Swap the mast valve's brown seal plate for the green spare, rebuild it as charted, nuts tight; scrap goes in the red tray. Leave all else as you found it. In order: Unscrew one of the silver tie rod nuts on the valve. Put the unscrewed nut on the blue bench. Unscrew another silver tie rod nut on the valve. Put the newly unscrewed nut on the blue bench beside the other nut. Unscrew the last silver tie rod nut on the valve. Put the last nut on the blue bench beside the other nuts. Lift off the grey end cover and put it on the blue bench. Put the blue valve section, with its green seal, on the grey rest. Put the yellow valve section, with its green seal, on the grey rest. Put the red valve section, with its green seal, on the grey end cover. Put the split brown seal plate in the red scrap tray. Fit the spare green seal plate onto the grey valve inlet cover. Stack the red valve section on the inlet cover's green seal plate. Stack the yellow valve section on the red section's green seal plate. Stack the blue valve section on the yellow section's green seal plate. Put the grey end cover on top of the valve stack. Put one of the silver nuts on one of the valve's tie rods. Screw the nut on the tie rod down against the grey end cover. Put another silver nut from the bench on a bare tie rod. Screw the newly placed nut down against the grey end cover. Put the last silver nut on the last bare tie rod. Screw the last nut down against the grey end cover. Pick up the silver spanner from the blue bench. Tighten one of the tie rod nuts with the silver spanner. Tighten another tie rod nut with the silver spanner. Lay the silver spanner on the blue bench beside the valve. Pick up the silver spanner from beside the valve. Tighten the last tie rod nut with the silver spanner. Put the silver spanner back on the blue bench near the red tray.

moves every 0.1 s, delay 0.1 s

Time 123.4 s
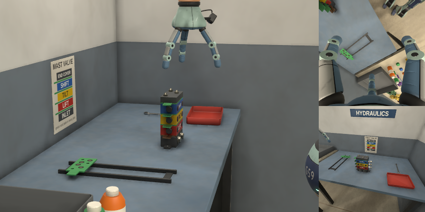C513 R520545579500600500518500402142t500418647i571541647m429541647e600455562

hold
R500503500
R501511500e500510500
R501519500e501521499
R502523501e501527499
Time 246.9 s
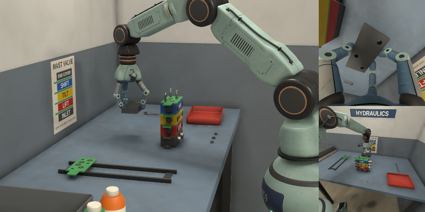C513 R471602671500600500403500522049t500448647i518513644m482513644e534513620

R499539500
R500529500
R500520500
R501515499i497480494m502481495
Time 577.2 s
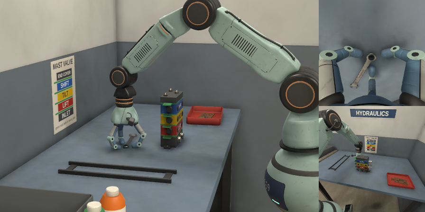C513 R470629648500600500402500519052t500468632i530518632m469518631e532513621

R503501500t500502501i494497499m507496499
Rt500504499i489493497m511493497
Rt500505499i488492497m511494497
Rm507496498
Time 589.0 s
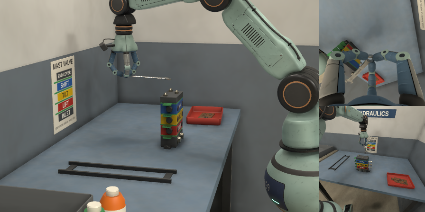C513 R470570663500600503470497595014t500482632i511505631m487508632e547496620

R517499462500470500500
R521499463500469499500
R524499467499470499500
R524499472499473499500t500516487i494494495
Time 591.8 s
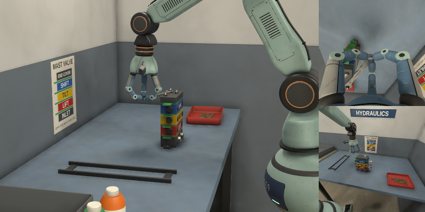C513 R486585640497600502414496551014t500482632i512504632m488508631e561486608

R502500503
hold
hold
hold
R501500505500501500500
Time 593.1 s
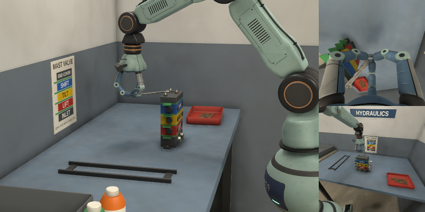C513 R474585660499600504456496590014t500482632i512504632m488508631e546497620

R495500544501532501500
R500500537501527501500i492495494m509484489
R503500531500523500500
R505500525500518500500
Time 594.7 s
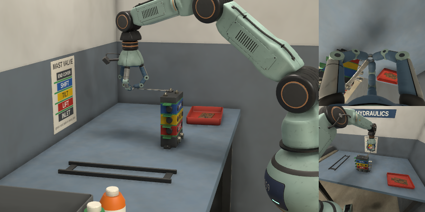C513 R473585687502600503527496596014t500482632i512504632m488507631e541508634

R508500514501511500500
R506501511500508500500
hold
R502500502
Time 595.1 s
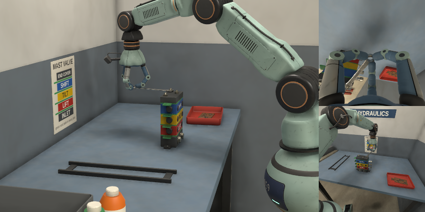C513 R475585690503600503537496593014t500482632i512504632m488507631e542509636

hold
R502500503500501500500
R505500508500506500500
R508500512501509500500
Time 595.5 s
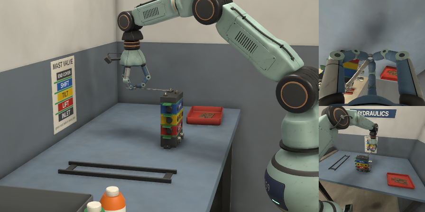C513 R476585692503600503541496591014t500482632i512504632m488507631e542509637

R507500510501507500500t500516486m508484490
hold
hold
hold
R506500507500506501500
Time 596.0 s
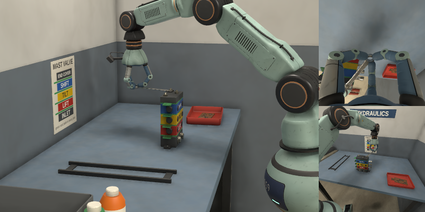C513 R477585694503600504546495588014t500481632i512504632m488507631e542510638

R510500512500511501500
R508501510500508500500
R504501504
hold
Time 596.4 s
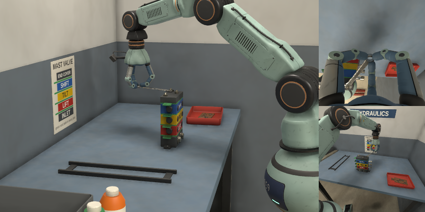C513 R479585697503600503556496583014t500481632i512503632m488507631e543510640

hold
R507500507500505500500
R511500511500509500500
R509500509500507500500
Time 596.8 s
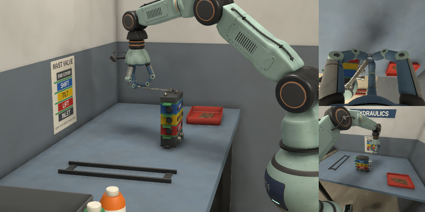C513 R480585699504600503560495580014t500481632i512503631m488507631e543510641

hold
hold
hold
R507500506500506501500
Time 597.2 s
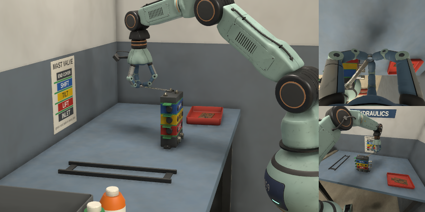C513 R481585700504600503563495578014t500481632i512503631m488506631e543510641

R512500510500510500500
R510500508501507500500
hold
R502500501
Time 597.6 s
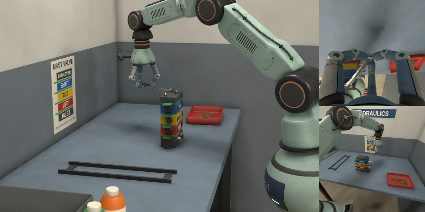C513 R484585702504600503570495571014t500481632i512503631m488506631e545510642

hold
R502500501500501500500
R507500505500506500500
R512501509500510500500
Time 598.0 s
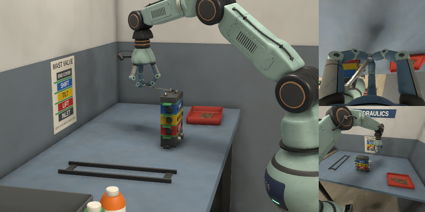C513 R485585703504600503573495568014t500481632i512503631m488506631e545510643

R511500507500508500500
Ri491497494m507486491
hold
hold
R496501497500491500500
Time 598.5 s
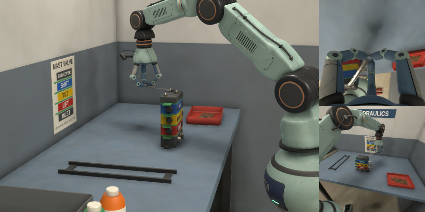C513 R486585704504600502577496564014t500478632i512501631m489505631e546509643

R488501491500484500500
R486500494500488500500
R487499500
R489495505t500519485i493495494
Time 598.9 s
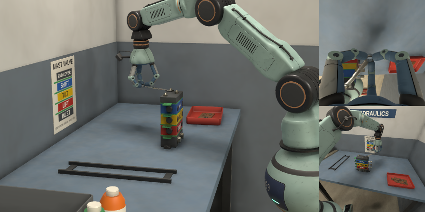C513 R482585702504600503566495575014t500480632i511504631m488506631e543512643

R491488506
R494478504t500518486
R497473502
R499473501m509485488
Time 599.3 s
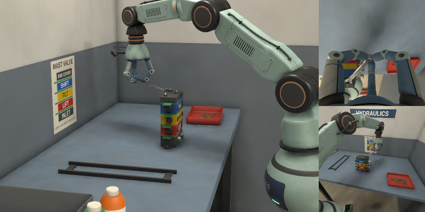C513 R478578704504600503566495575014t500481631i511504631m487506632e541516645

R500477500
R500480500
R500482500
R500490500
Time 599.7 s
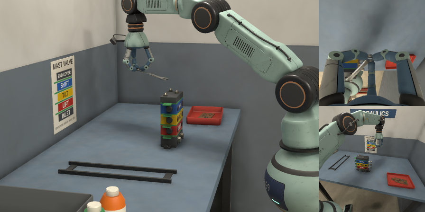C513 R478568704504600503566495575014t500481631i511504631m487506632e541517647

hold
hold
Ri494494495
B499498500
B498494500
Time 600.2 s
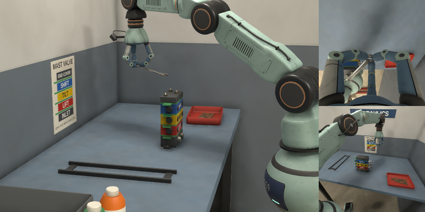C513 R478566704504600503566495575014t500481631i511504631m487506632e541517647

B496491500
B495487500
B493483500
B492480500
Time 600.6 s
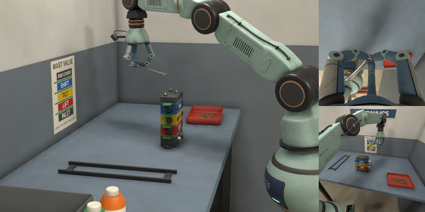C513 R479566709504600503566495575014t500481631i511504631m487506632e543517653

Ri495494496 B491477500
B489474500
B488472500
R501500500 B488469500
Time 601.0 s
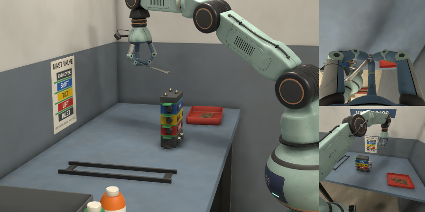C513 R482566720504600503566495575014t500481631i511504631m487506632e545517665

B487467500
Rt500517487m510485487 B486465500
B485464499
B485463499
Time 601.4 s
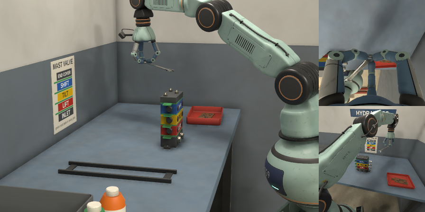C513 R485566736504600503566495575014t500481631i511504631m487506632e549517681

B485463500
B484462500
B485463500
B485463500
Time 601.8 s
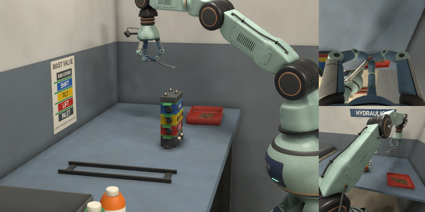C513 R489566754504600503566495575014t500481631i511504631m488506632e553517698

Ri496493496 B485464500
B486464500
B487466500
B487469500
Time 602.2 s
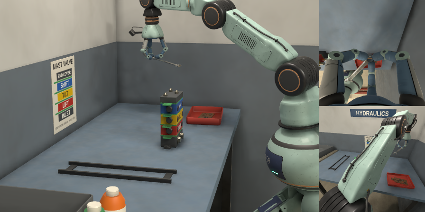C513 R493566771504600503566495575014t500481631i512503631m488506632e556517715

B488471500
B489474500
B491476500
B492480500
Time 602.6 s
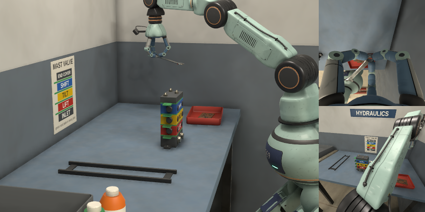C513 R496566784504600503566495575014t500481631i512503631m488507632e559517727

B493483500
B495487500
B496491500
B497494500
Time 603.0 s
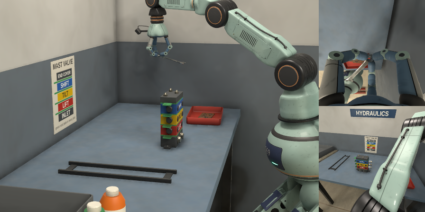C513 R498566791504600503566496575014t500481631i512503631m488507632e561517734

hold
hold
hold
hold
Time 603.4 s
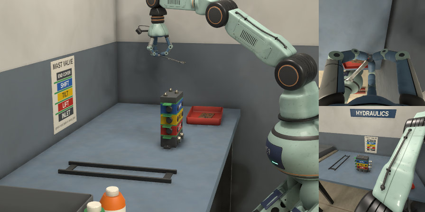C513 R498566792504600503566495575014t500481631i512503631m488507632e561517735

hold
R497500495500494500500
R493500489499486501500
R488503482498478501500
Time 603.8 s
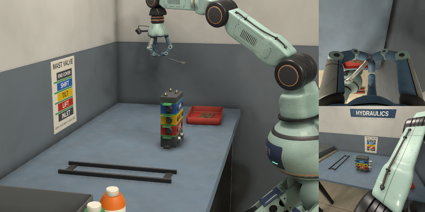C513 R497566790503600503561496579014t500481631i512503631m488507632e561516733

R486509478498473501500
R484522476498473501500
R485535477498477501500
R488547481499484501500
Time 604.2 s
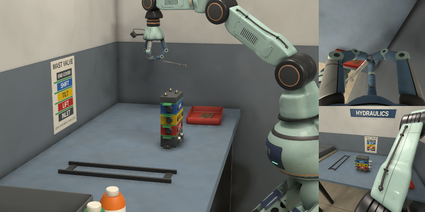C513 R491574781501600501527499596014t500481631i512503631m488507632e559513727

R492553486500492500500
R493556489500495500500
R493557490499496500500
R493554490499496501500
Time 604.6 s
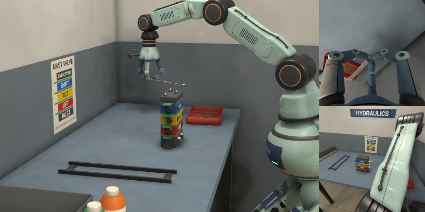C513 R487597775500600500514500599014t500481631i512503631m488507632e555517726

R494551490500496501500
R496542493i495495496m510485486
R498534496500499500500
R500529498
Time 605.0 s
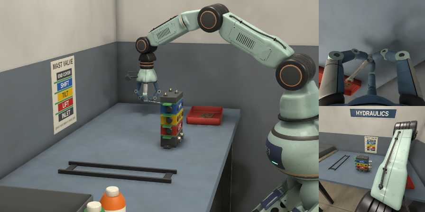C513 R485618771500600500509500600014t500481631i512503631m488507632e551524726

R500526500
R500520500
R500513500t500513492i496496497m510491491
R500506500t500505497i498499499m503496498
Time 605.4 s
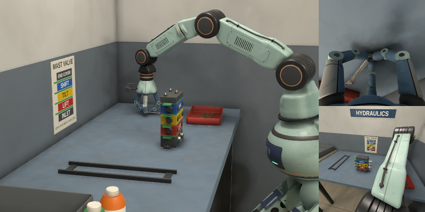C513 R485628771500600500509500600014t500481631i512503632m488507631e549528727

R500503499t500499500i500501500m499500501
Rt500497500i502502500m497501501
Rt500495500i504503500m495502502
Rt500486501i516511500m484508502
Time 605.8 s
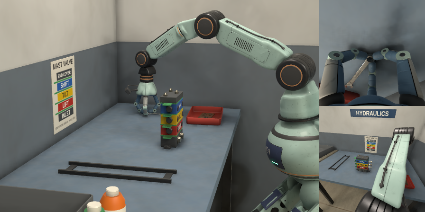C513 R484629771500600500509500600017t500479631i513504631m487508630e549528727

Rt500484503i518514501m482509502
Rt500486502i516514500m483509501
Rt500490503i511510500m488507501
R500502499t500498502i503504501m495503501
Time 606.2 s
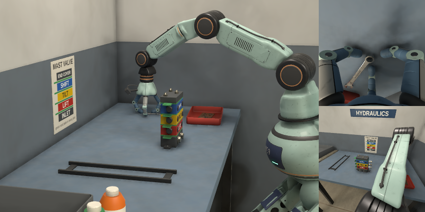C513 R484629770500600500509500600053t500465632i531518631m471517632e549528727

R500501497t500505501i493495499m506497499
Rt500509500i487491498m512493498
Rt500508498i487491496m513493496
Rt500506499
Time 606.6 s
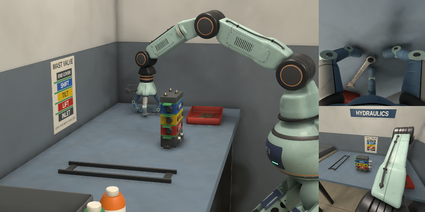C513 R484629769500600500509500600041t500471632i524514631m476514631e549528727

Rt500496503i505503503m495503503
R500499500t500494503i507504504
R500492500t500493502
R500484500t500495501
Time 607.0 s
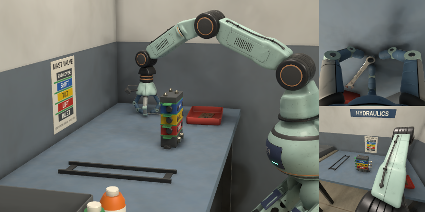C513 R484628770500600500509500600043t500470633i525515632m475515632e549527726

R503475498t500499500
R506469497t500502499
R510460494
R513452492
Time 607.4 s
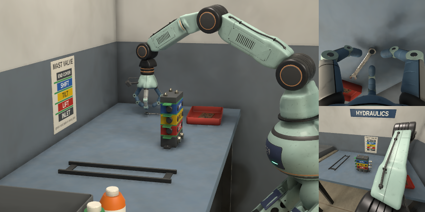C513 R486616769500600500509500600046t500468633i526515632m473516633e553518723

R514449492
R512454493
R509466495
R506479497
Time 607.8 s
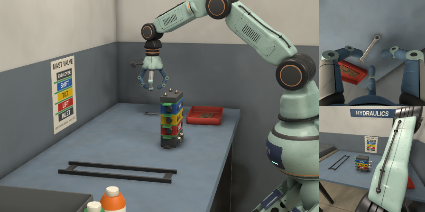C513 R492596765499600500509500600046t500469632i527515632m473516633e561506718

R503490499
hold
hold
hold
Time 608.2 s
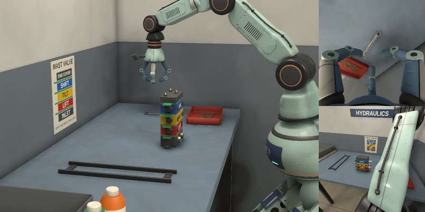C513 R493592765500600500509500600046t500469632i527515632m473516633e562505718

hold
hold
R500500499
hold
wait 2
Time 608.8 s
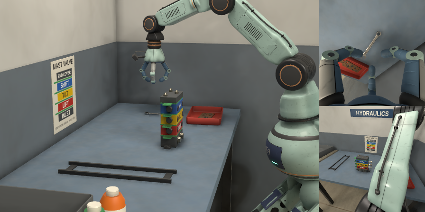C513 R493592765500600500509500600046t500469632i527515632m473516633e562505718

hold
hold
hold
hold
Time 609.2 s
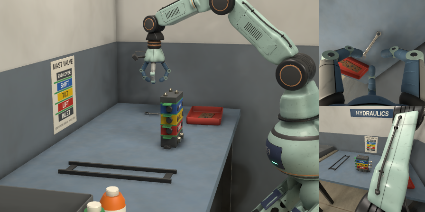C513 R493592765500600500509500600046t500469632i527515632m473516633e562505718

hold
hold
hold
hold
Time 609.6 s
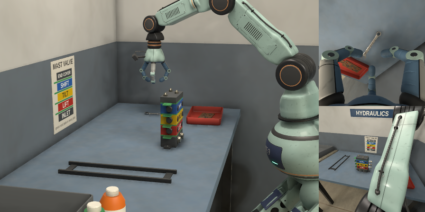C513 R493592765500600500509500600046t500469632i527515632m473516633e562505718

done
